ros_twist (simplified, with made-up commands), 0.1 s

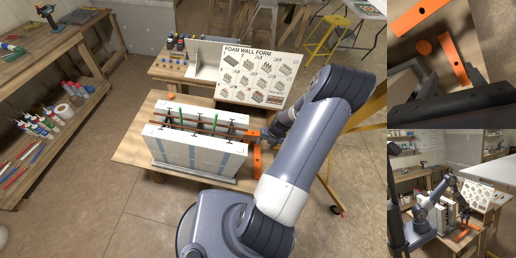R 495 -127 157, 0 0 -100, -12 -99 0, 62. Base. Head 13 56. Camera 11 169 908, 55 13 -83, 22 -97 0

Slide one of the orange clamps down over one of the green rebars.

twist: {linear: {x: 0.001, y: -0.006, z: -0.156}, angular: {x: -0.06, y: -0.01, z: 0.38}}
gripper: {position: 0.062}
cmd_vel: {linear: {x: 0.000, y: 0.000}, angular: {z: 0.00}}
head: {pan: 0.00, tilt: 0.00}
